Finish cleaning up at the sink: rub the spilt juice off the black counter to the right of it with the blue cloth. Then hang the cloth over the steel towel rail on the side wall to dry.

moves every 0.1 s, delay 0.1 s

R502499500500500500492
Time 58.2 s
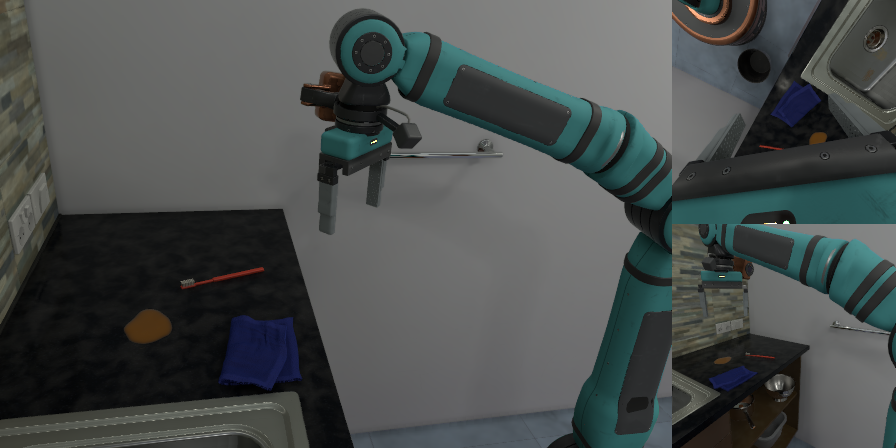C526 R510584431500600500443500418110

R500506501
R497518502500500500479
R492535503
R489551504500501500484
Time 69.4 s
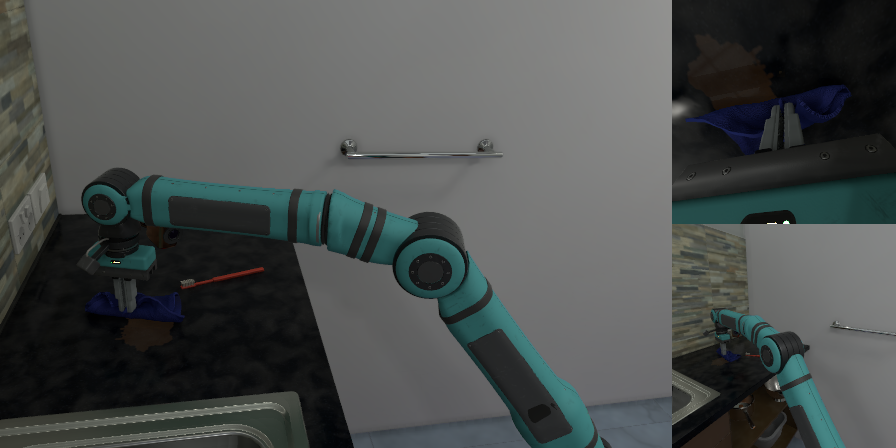C526 R410659474500600500400500509004

hold
hold
R501497500501497500500
R503491500502493500500
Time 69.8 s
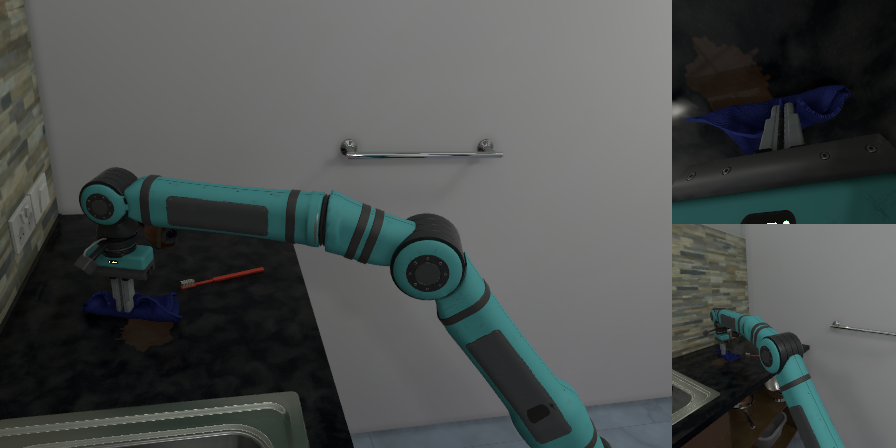C526 R409659474500600501400500509004

R505482501503489500500
R508473501504485500500
R511464502505481500500
R512459502506478500500
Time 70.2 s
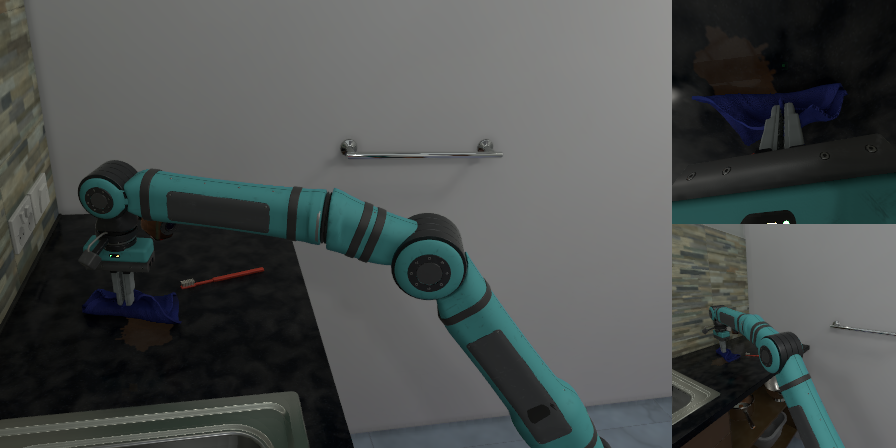C526 R411651474500600505400500490004

R513456502507476500500
R512456502508476500500
R512456502508475499500
R512455503508475500500
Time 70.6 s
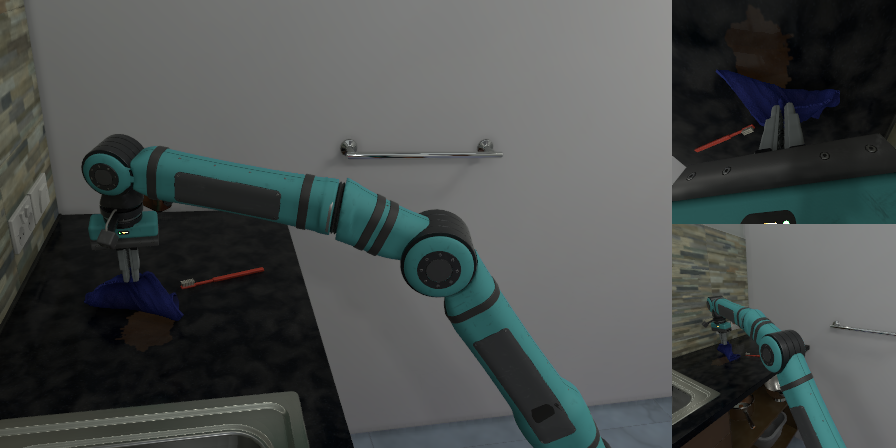C526 R414639475498599512405502467004

R512455503508475499500
R512454503507475500500
R512455502507475500500
R511455503507475500500
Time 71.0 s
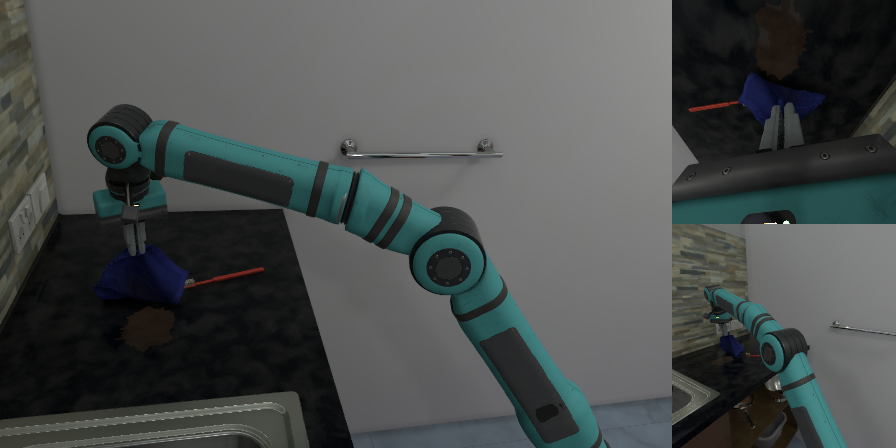C526 R418625476494598519418506443004

R512455502508475500500
R512454502508475500500
R512455502508475500500
R513455503507475500500
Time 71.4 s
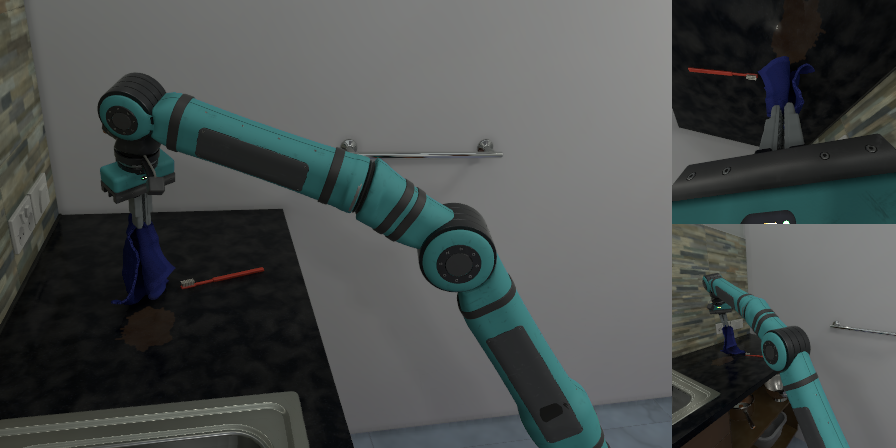C526 R421609476487596526440513421004

R515456505507475499500
R518457507507475499500
R522457511508475500500
R526459515508476500500
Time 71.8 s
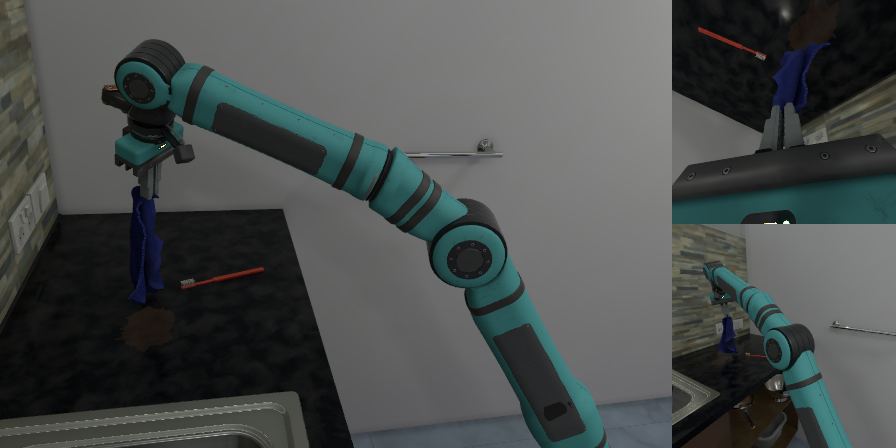C526 R426597478481594528461519410004

R535460522508480499500
R543462530508485498500
R551468537508490497500
R556474542508493496500
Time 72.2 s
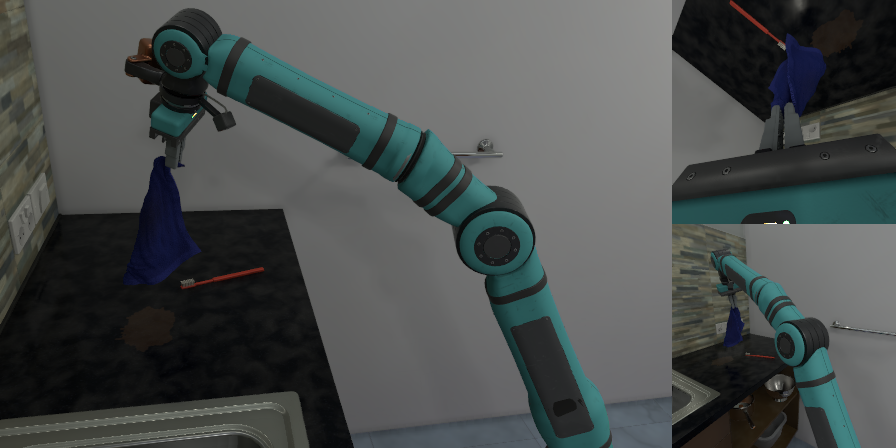C526 R438585487477592532480528406004

R558479544507496496500
R559482546507497496500
R559483546507497497500
R560483546507497497500
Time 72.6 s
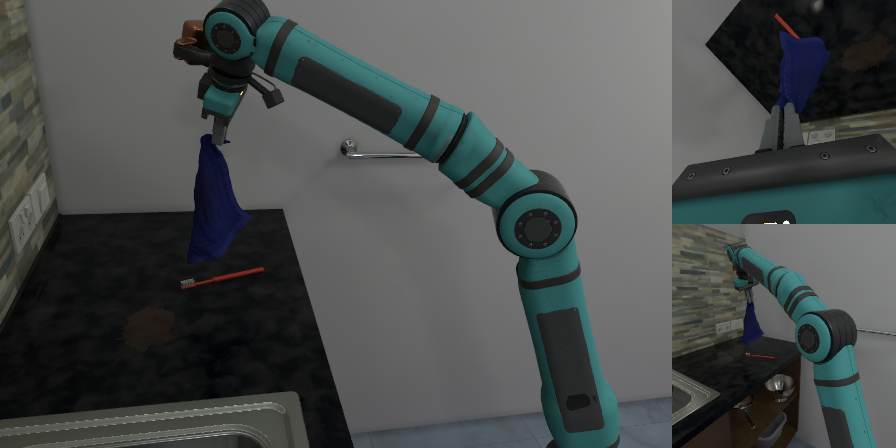C526 R456579502479590538485536408004

R560483546506497497500
R559483546506497496500
R559483546506497496500
R559483546507497496500
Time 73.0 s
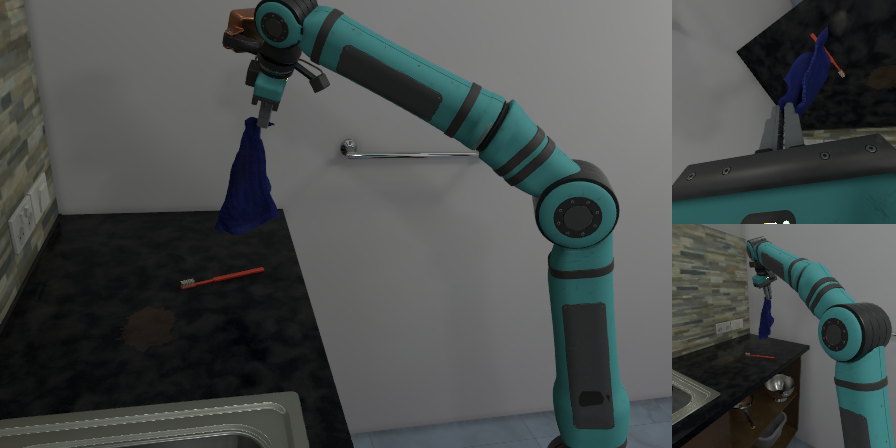C526 R474574517481588543490542410004

R559483546507497497500
R559483546507497497500
R558483546507497497500
R559483546507497497500
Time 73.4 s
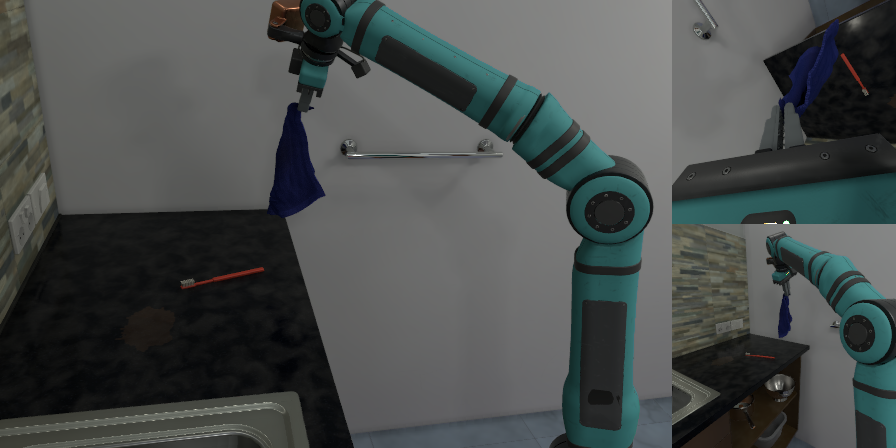C526 R493569532482585549495549413004

R559482545507497496500
R559483545507497496500
R559483545507498496500
R558484546507498497500
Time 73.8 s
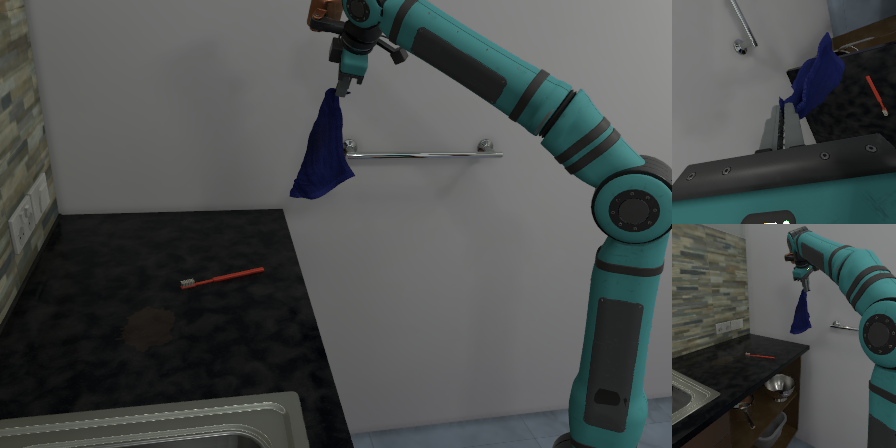C526 R513564549484582555500556417004

R559482545507498497500
R558482545507497497500
R558483545506497496500
R558483545506497496500
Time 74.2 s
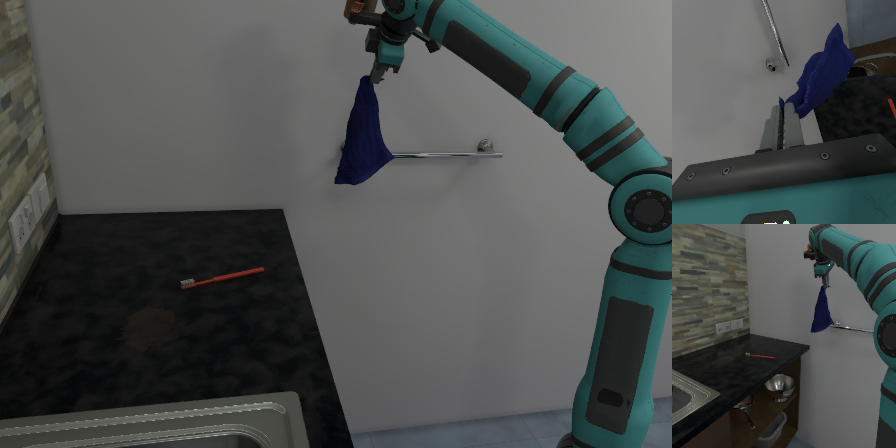C526 R532558565484579560505561421004

R558484545507497496500
R558483545507497497500
R558483544507497497500
R556483543507497497500
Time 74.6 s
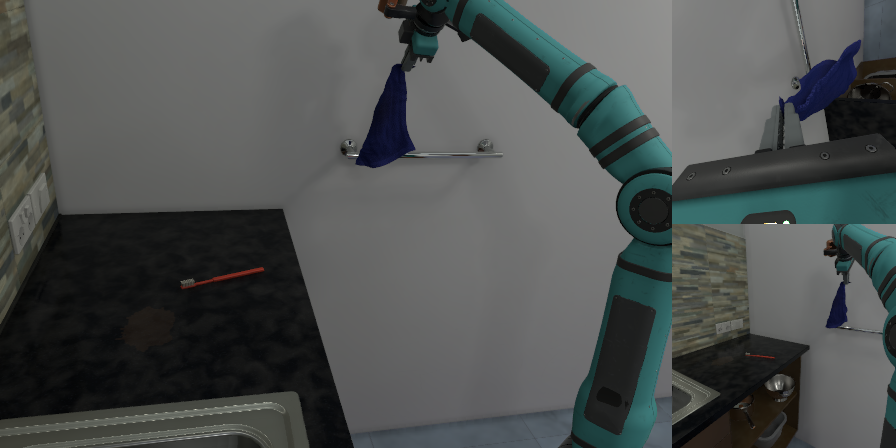C526 R548554578485575564509565425004

R550485539506498497500
R544486533506498497500
R536488527
R529490521504499498500
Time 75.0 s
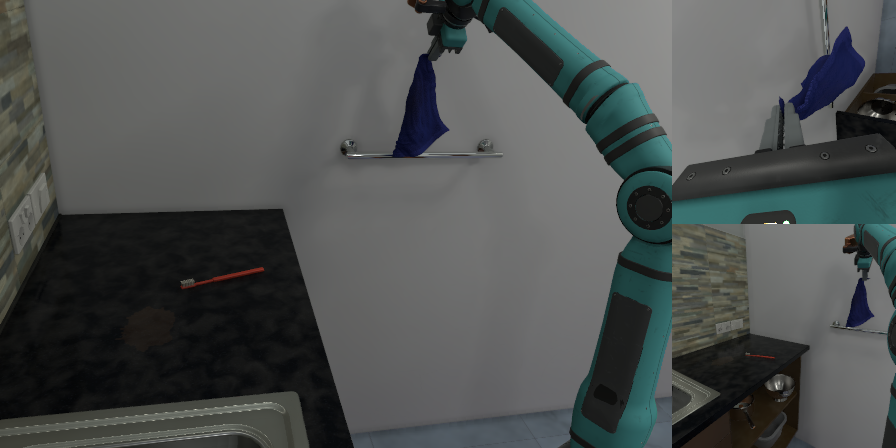C526 R563550590485572568513569429004

R519493513
hold
hold
hold
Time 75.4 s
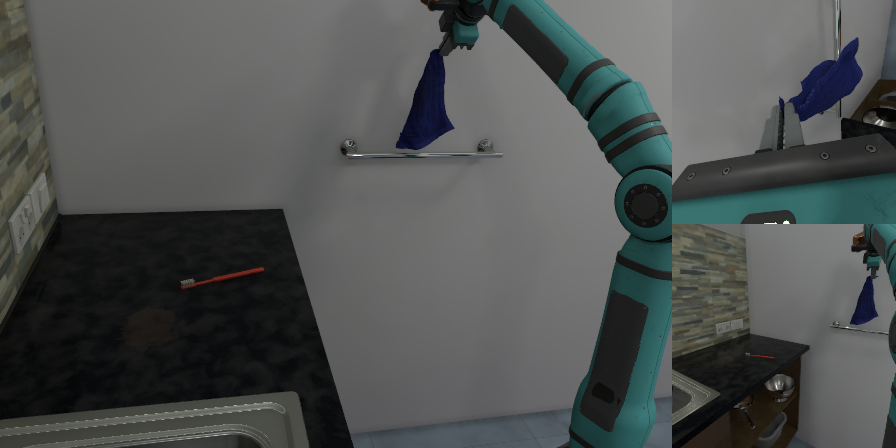C526 R567548594486571569514571430004

hold
hold
hold
R500499497
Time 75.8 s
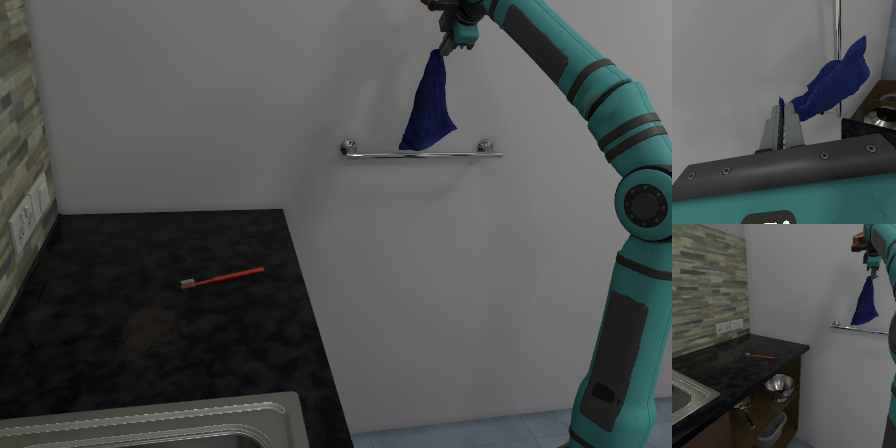C526 R567549594486571569514571430004

hold
hold
hold
R500498498
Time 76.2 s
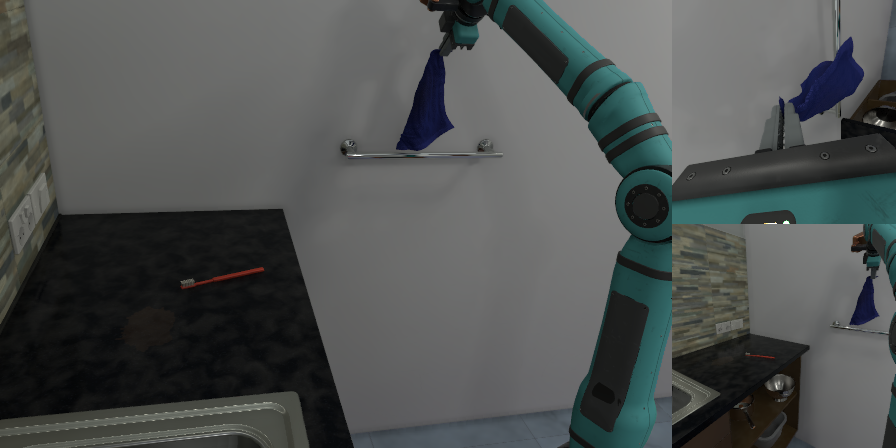C526 R567549594486571569514571430004

hold
hold
hold
hold
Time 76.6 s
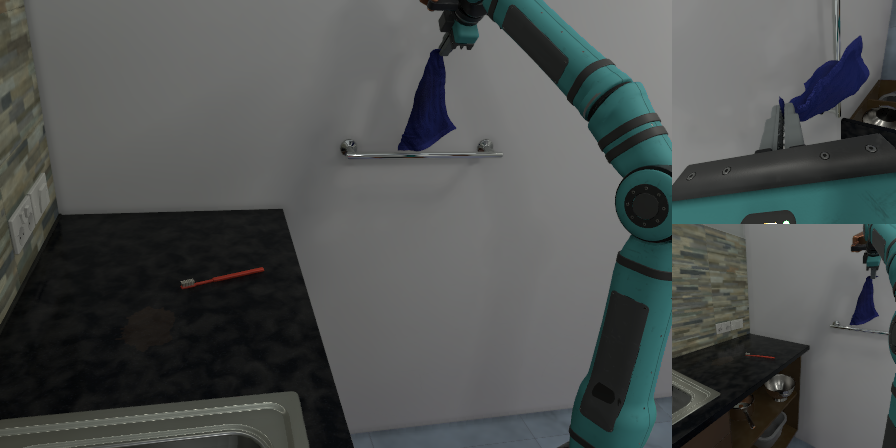C526 R567548594486571569514570430004

hold
hold
hold
hold
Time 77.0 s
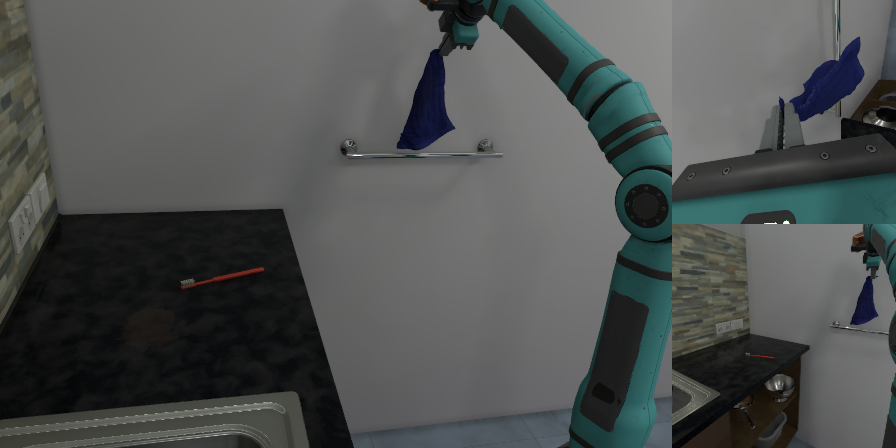C526 R567548594486571569514570430004

hold
hold
hold
hold
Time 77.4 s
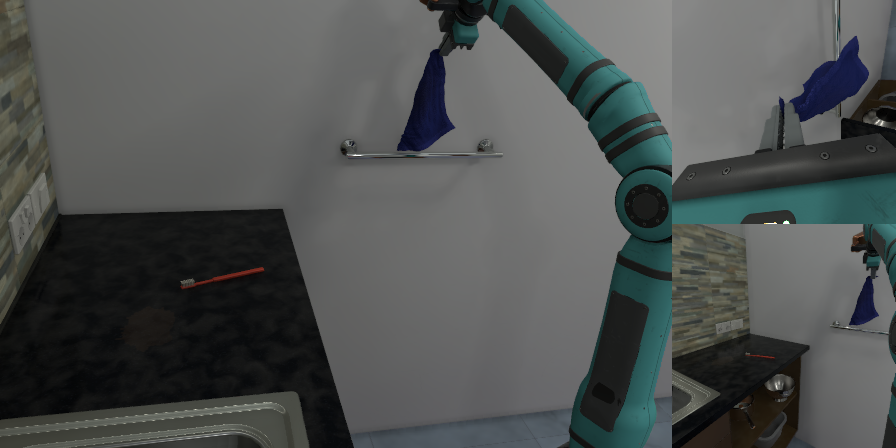C526 R567548594486571569514570430004

hold
hold
hold
hold
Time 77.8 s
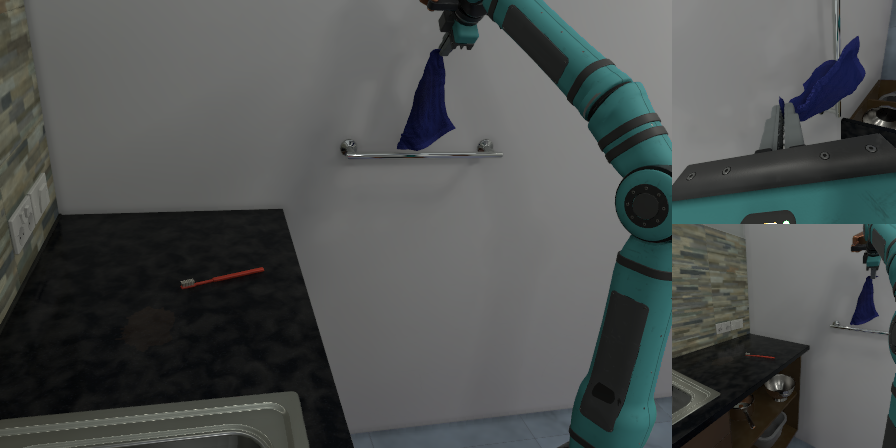C526 R567548594486571569514570430004

hold
hold
hold
hold
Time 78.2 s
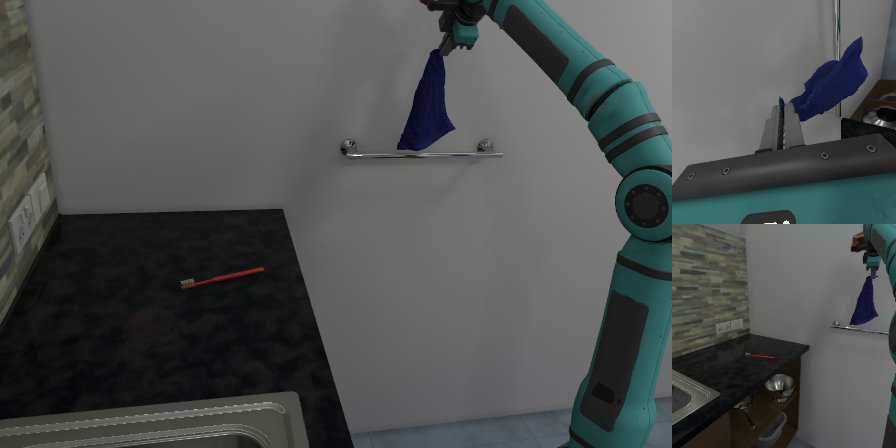C526 R567548594486571569514570430004

hold
hold
hold
hold
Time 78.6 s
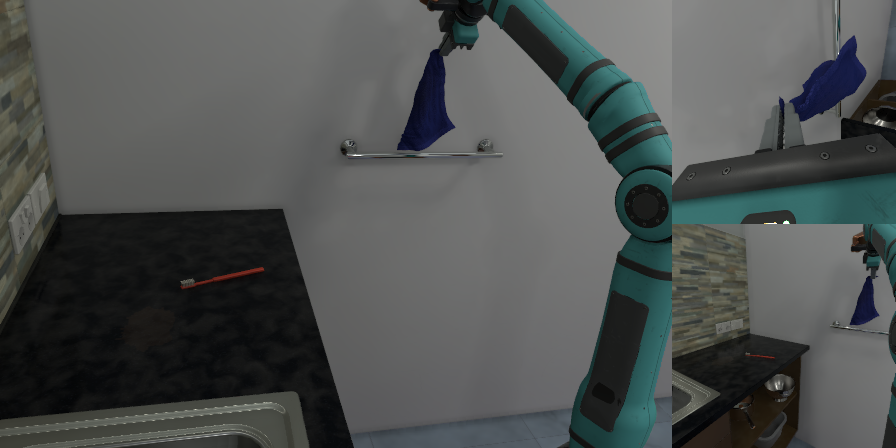C526 R567548594486571569514570430004

hold
hold
hold
hold
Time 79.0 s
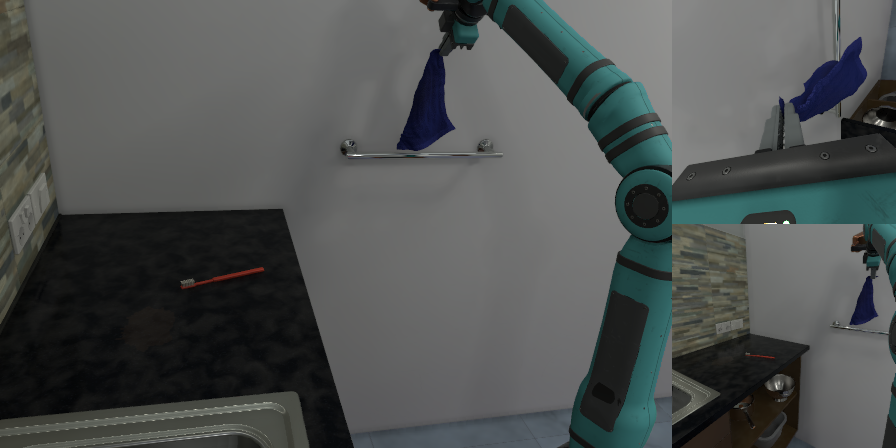C526 R567548594486571569514570430004

hold
hold
hold
hold
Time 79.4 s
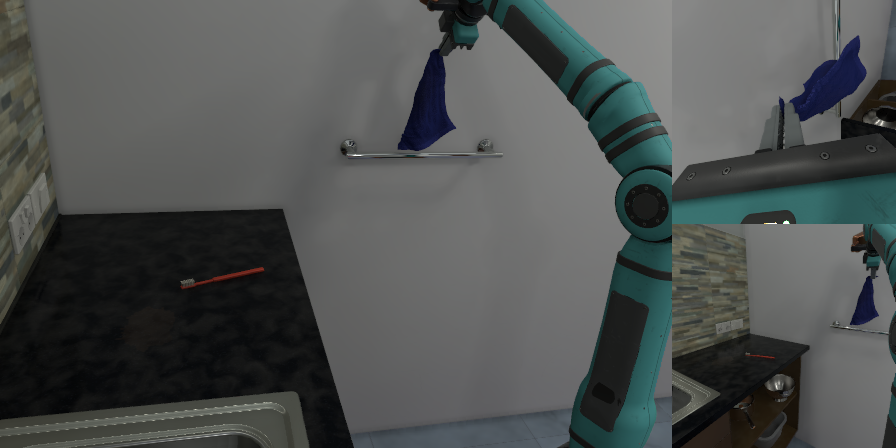C526 R567548594486571569514570430004

hold
hold
hold
hold
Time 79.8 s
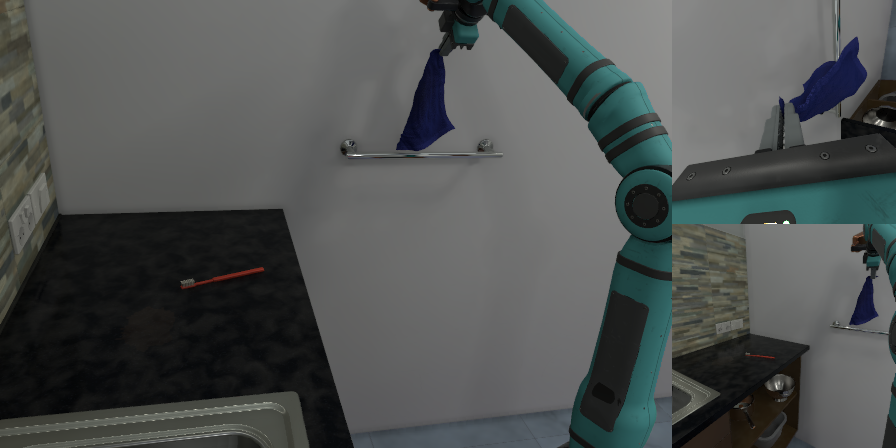C526 R567548594486571569514570430004

hold
hold
hold
hold
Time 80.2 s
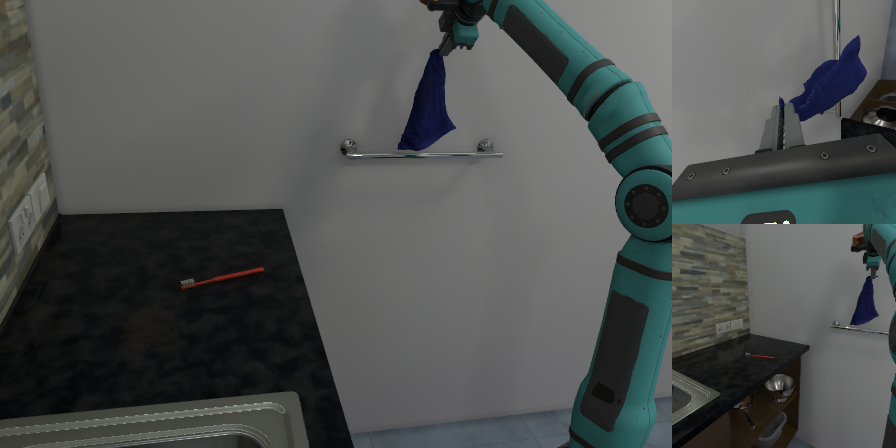C526 R567548594486571569514570430004

hold
hold
hold
hold
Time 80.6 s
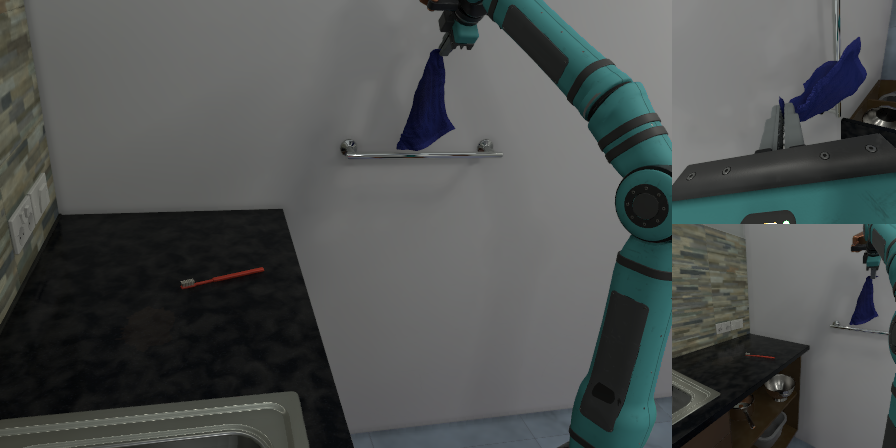C526 R567548594486571569514570430004

hold
hold
hold
R499500506500502502500
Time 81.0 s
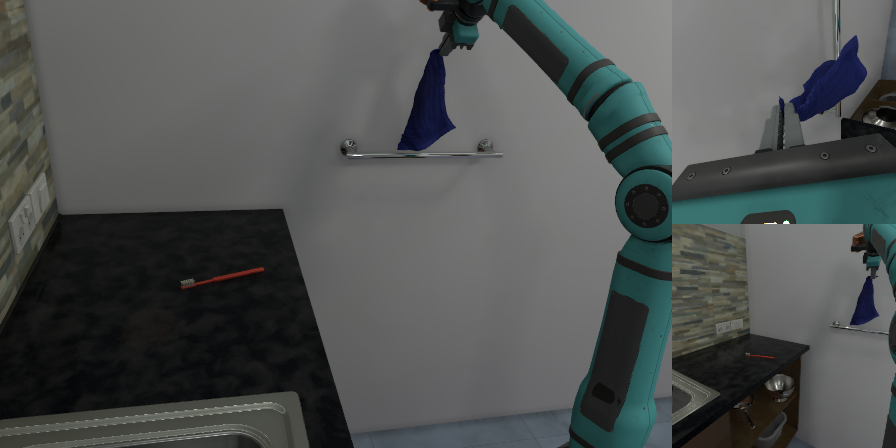C526 R567548594486571569514570430004

R497502514500504504500
R495504526499507507500
R494506533499510509500
R493506538499512511500
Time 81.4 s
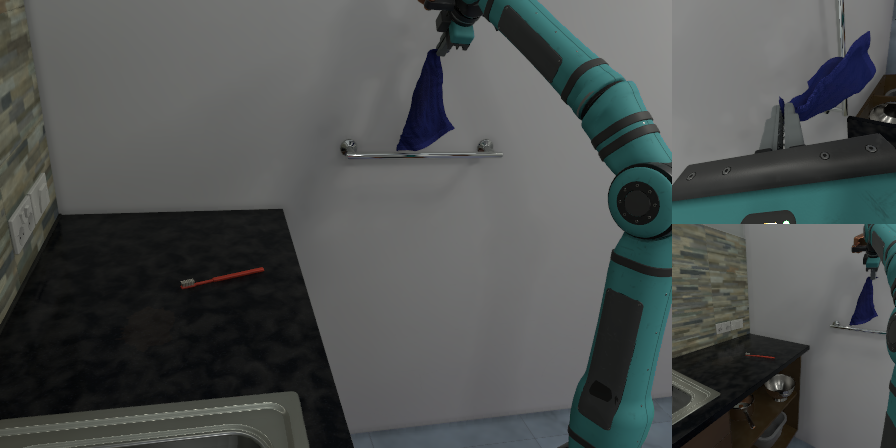C526 R566550600486571569505570429004

R493507539499513512500
R493508537499512513500
R494512532498511512500
R496520523499508509500
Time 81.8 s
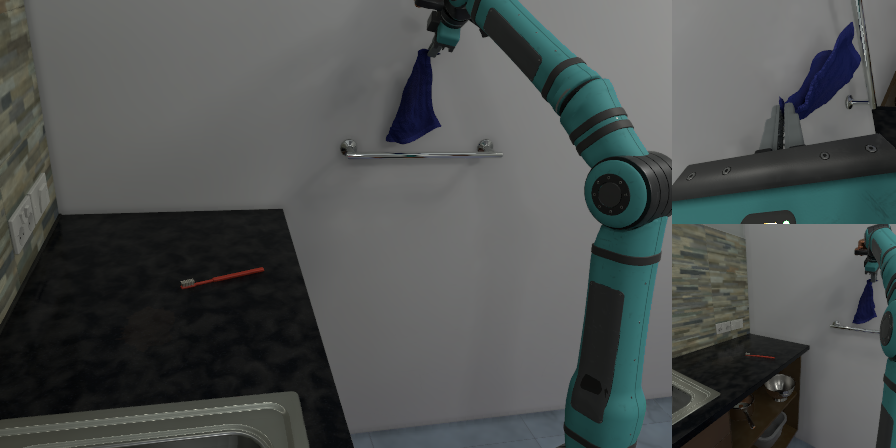C526 R563554614485571569484567428004

R497529514
R499536506
R500538501
R501541498
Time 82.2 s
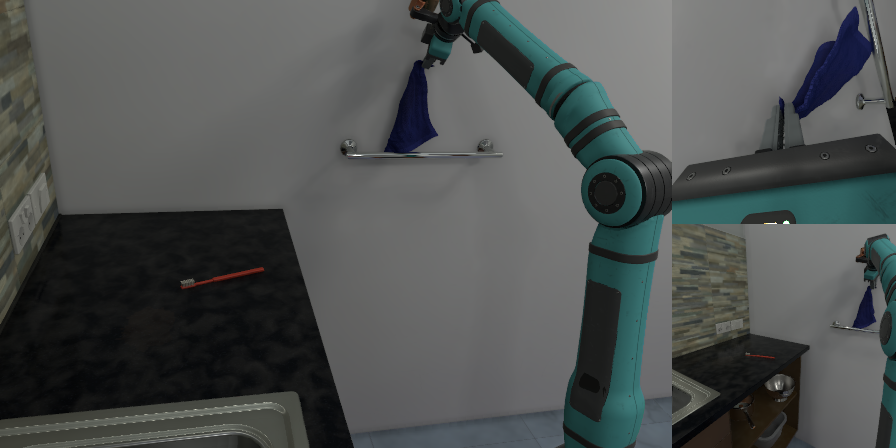C526 R562564617485570570480567428004

R500544498
R500549496
R500555495
R501560494
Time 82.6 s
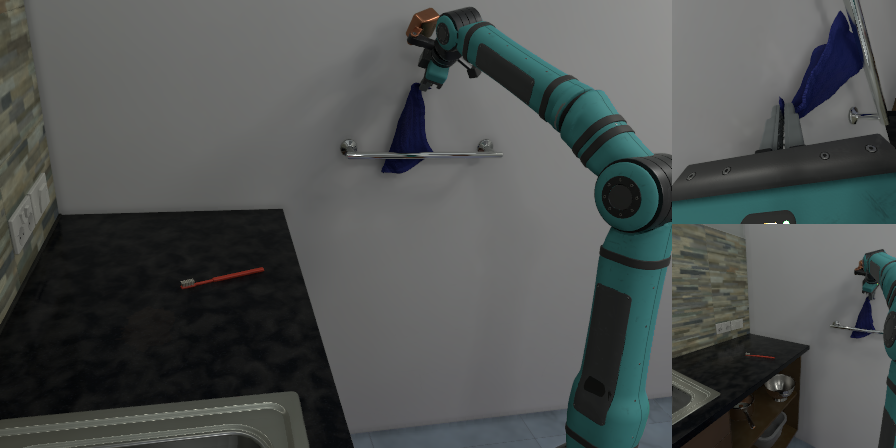C526 R562580617485570570480567428004

R502561492
R503556485
R504548476501498501500
R506531465503497501500
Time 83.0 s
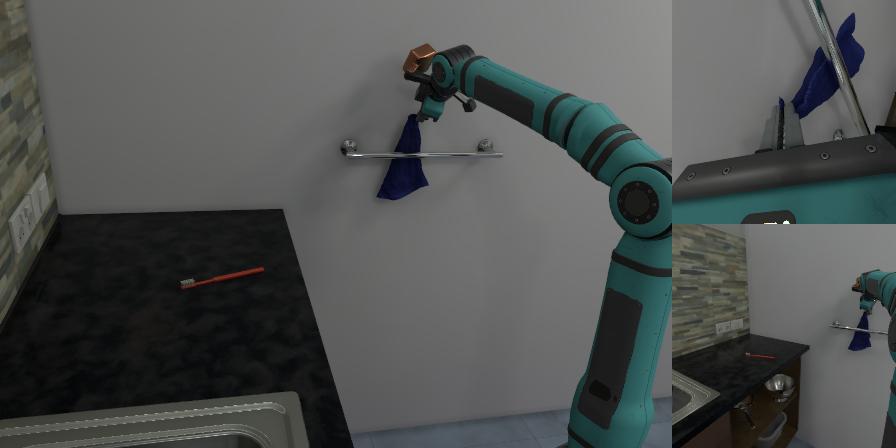C526 R563599614485570570480567428004

R508518458504495501500
R509510455505494501500
R509512457506494502500
R507521464506493502500
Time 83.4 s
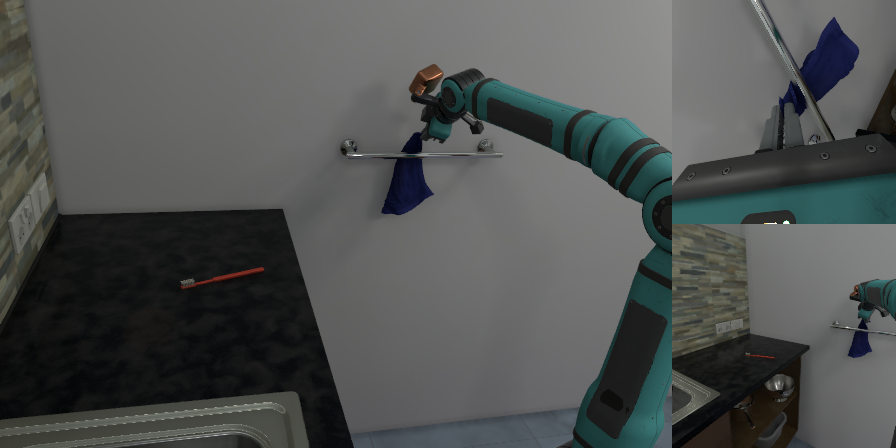C526 R566605600480566572484571431004

R505530473507492503500
R503538484507492502500
R502542493507492502500
R501543499506493502500
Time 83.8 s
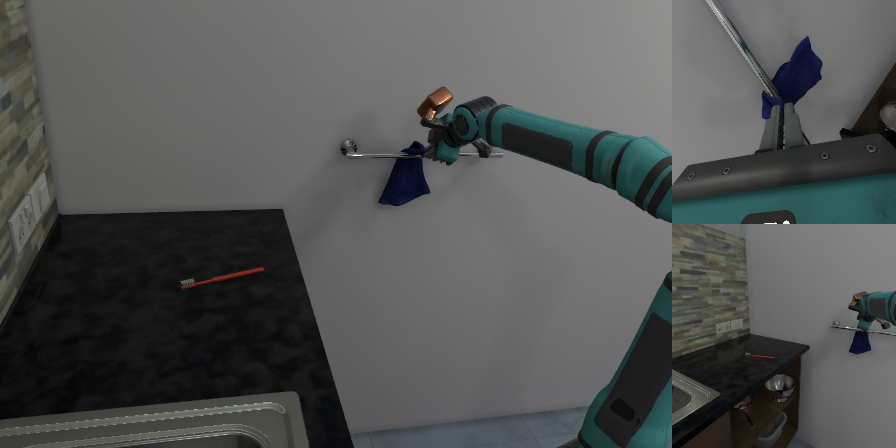C526 R567616594472560575488575435004

R500543502506493502500
R499539504505495502500
R499535505504496502500
R499530507503498502500
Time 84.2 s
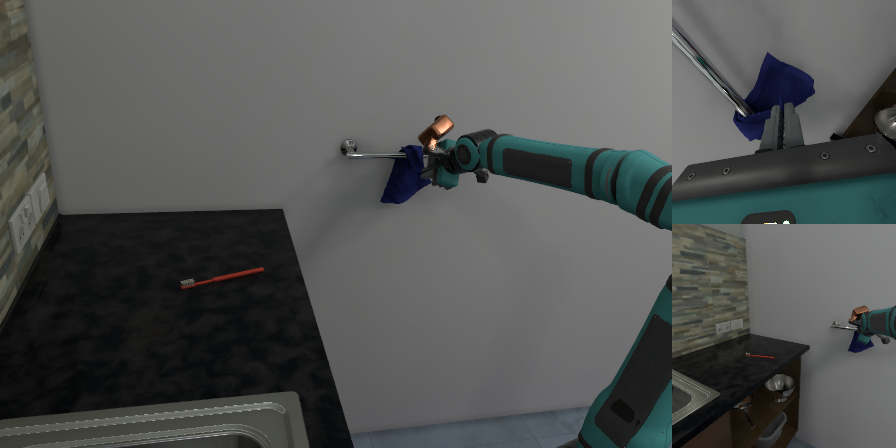C526 R566629595465555576490579439004

R500528507503498501500
R499525508503499501500
R499524508503499501500
R499522508
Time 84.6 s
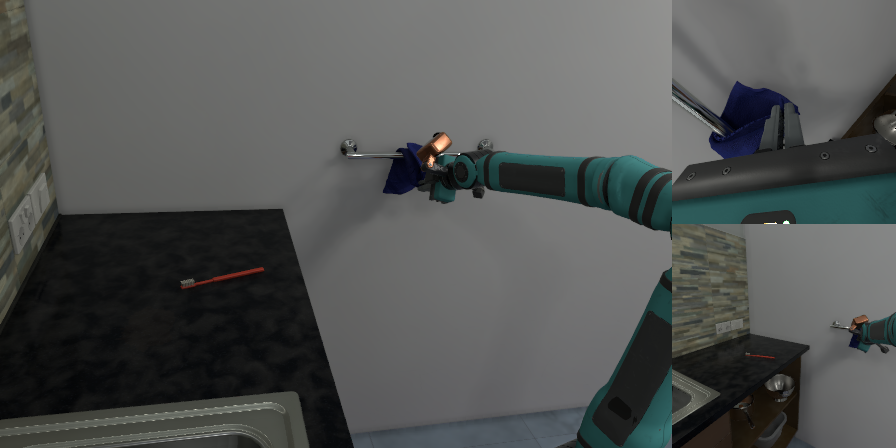C526 R566638598463552577489580441004

R499521507502499501500
R500514505
R500508502
R501498500
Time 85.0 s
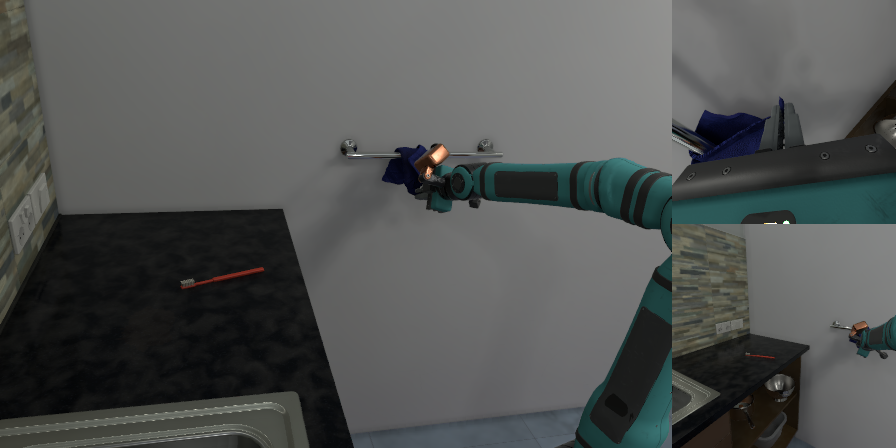C526 R565644600462550578489581442004

R501491499
R501486499
R500485499
R500486499
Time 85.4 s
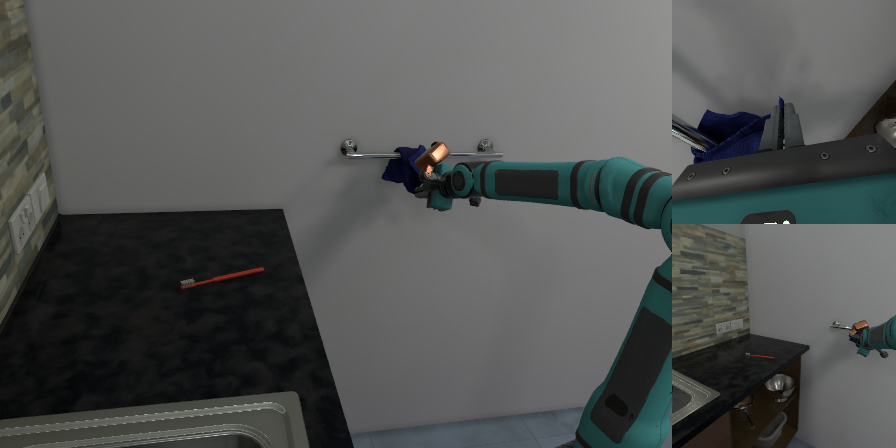C526 R566641600462550578489581442004

R500486499
hold
R501494499
R501497499501500500500
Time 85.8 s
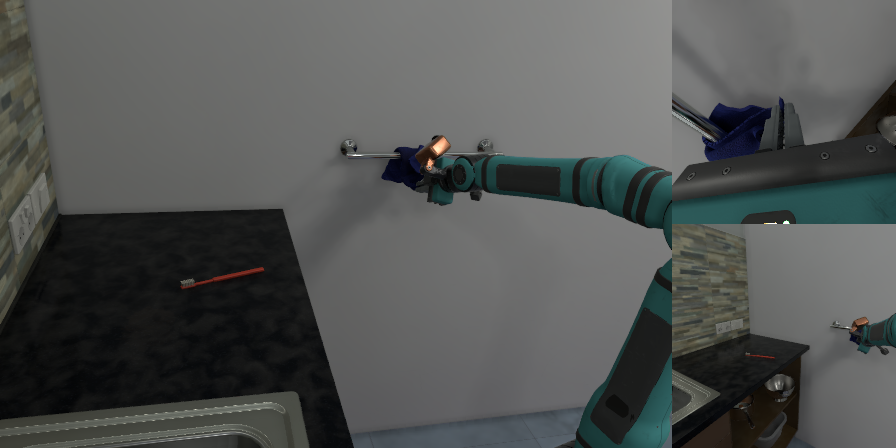C526 R565638600462550578489581442004

hold
hold
hold
hold
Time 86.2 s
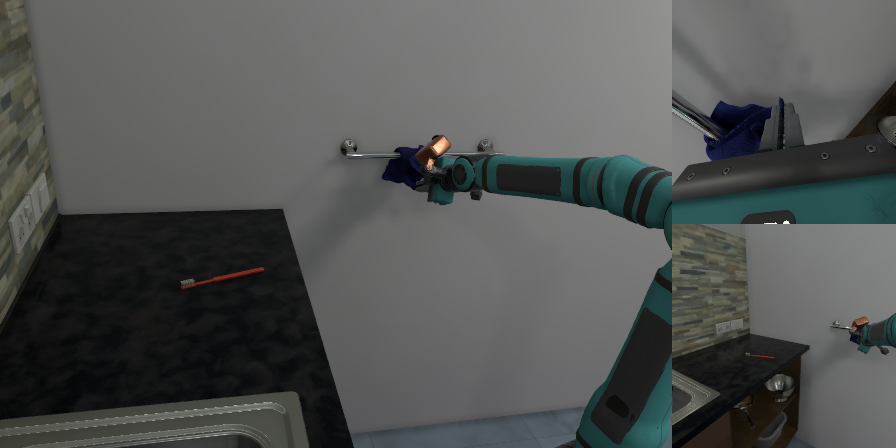C526 R565638600462550578489581443004

hold
hold
hold
hold
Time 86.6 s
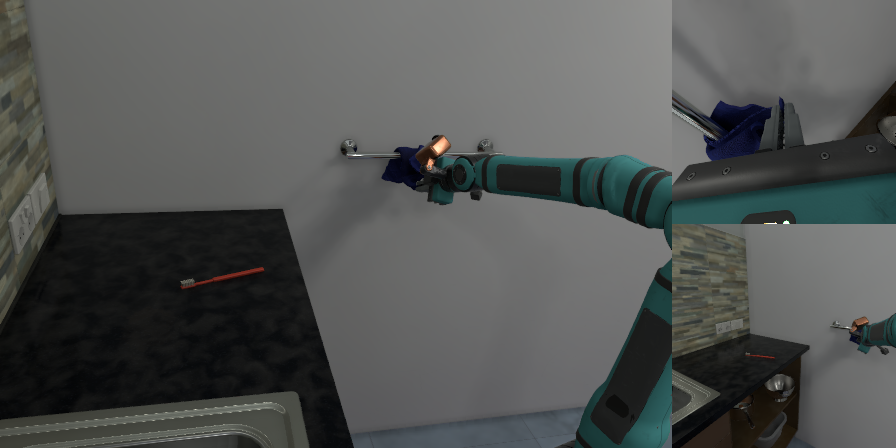C526 R565638600462550578489581443004

hold
hold
hold
hold
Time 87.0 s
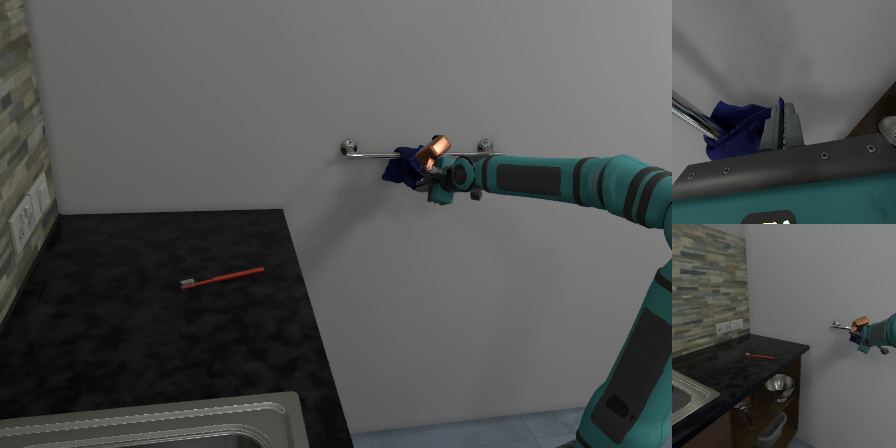C526 R565638600462550578489581443004

hold
hold
R501501498500500500514
R501503498500500500528
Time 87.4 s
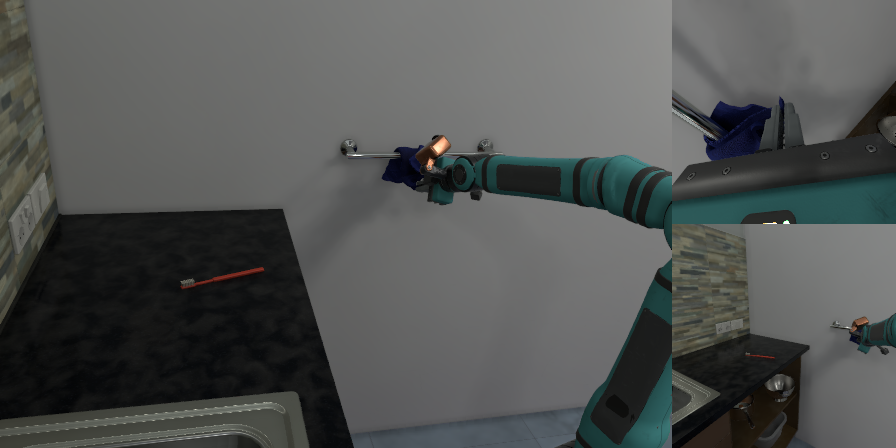C526 R565638600462550578489581443010

R502506496
R503506495
R505504490
R506501486
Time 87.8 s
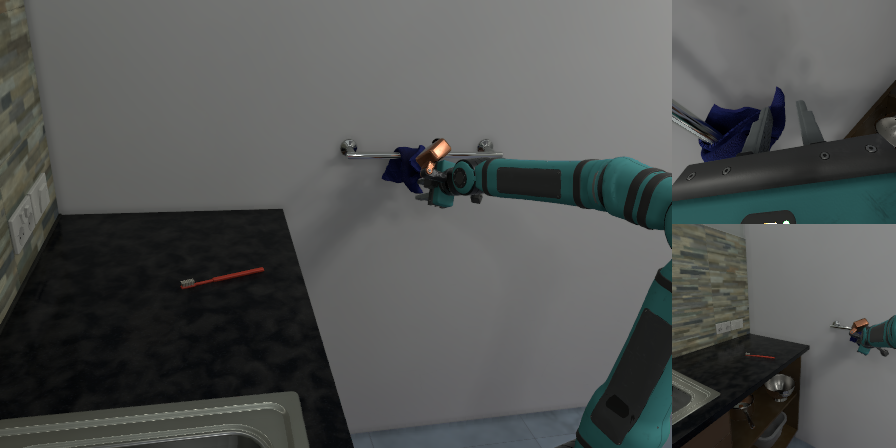C526 R566640599462550578489581443032

R508499482
R509498480500500500506
R512496475
R514493469500500500526
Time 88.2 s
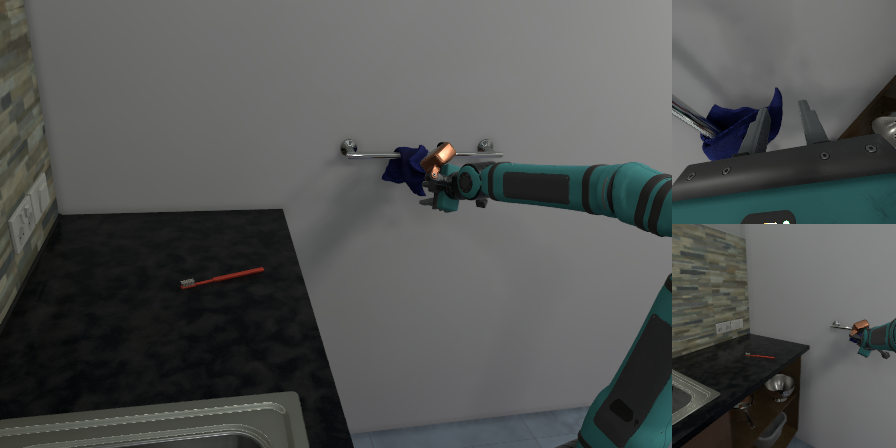C526 R569640592462550578489581443048

R519487459
R522481453500500500535
R524475448
R524472448500500500525
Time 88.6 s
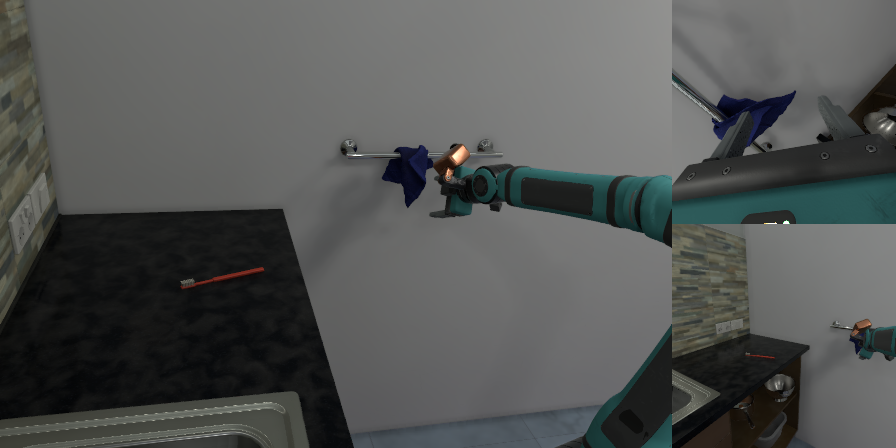C526 R575635579462550578489581443094

R521474455
R517480464
R510488478
R505494489
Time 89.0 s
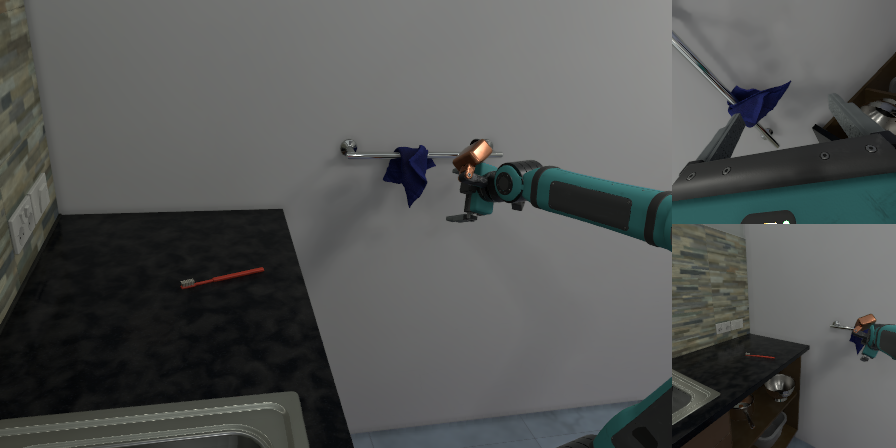C526 R581628566462550578489581443110

hold
hold
R501499500
hold
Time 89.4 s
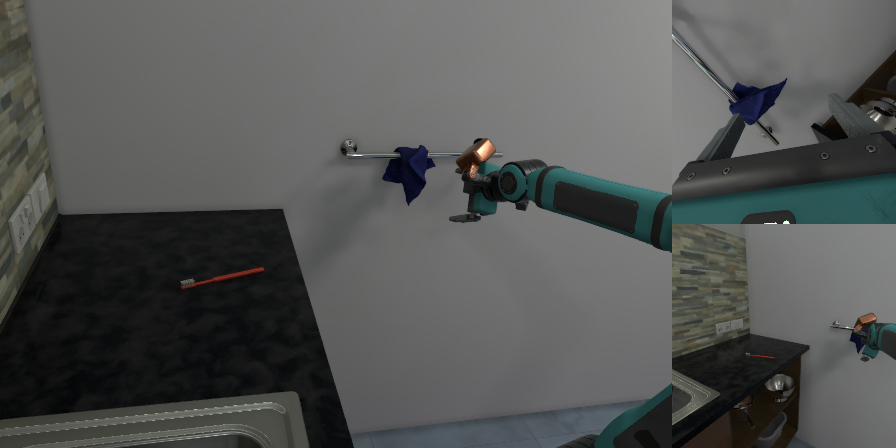C526 R582628566462550578489581443110

hold
hold
hold
hold
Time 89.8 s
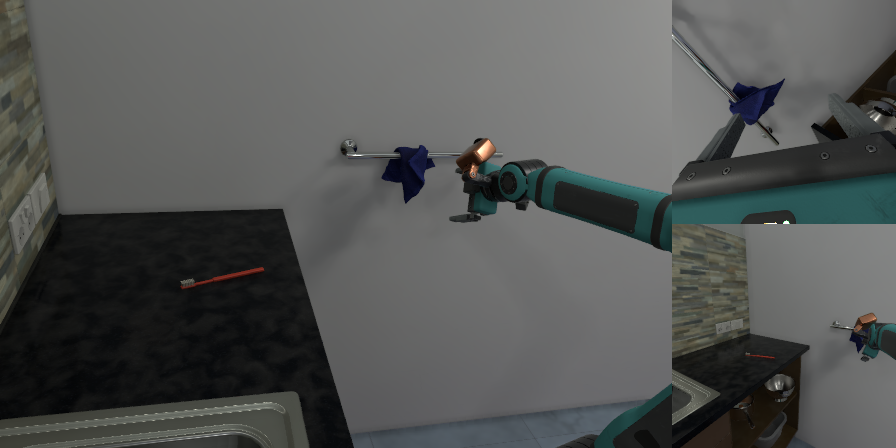C526 R582628566462550578489581443110

hold
hold
hold
hold
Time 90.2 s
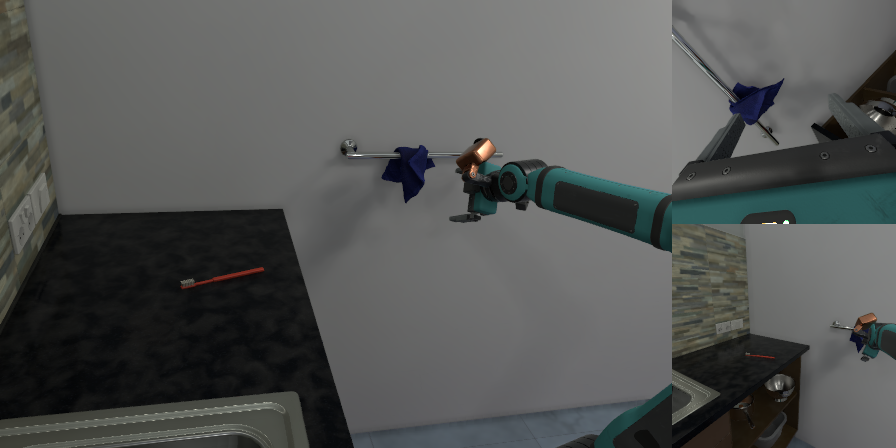C526 R582628566462550578489581443110

hold
hold
hold
hold
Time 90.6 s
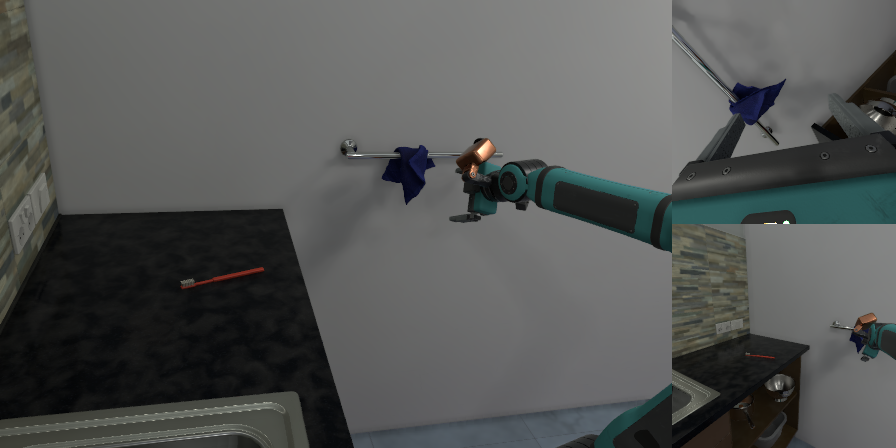C526 R582628566462550578489581443110

hold
hold
hold
hold
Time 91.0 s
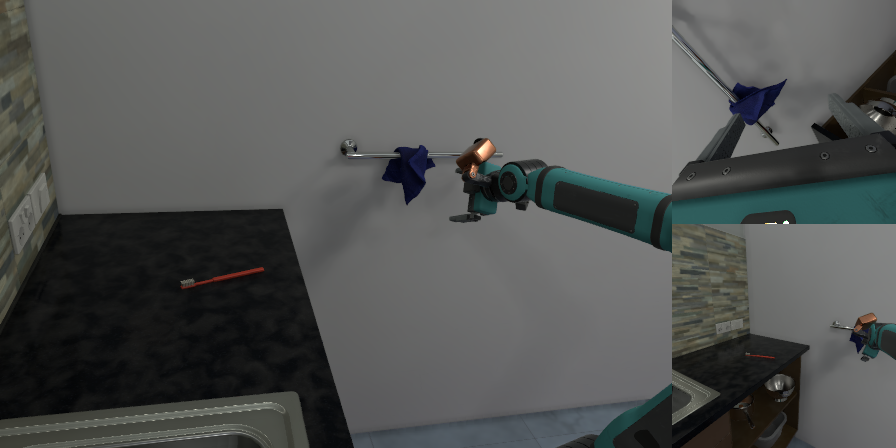C526 R582628566462550578489581443110

hold
hold
hold
hold
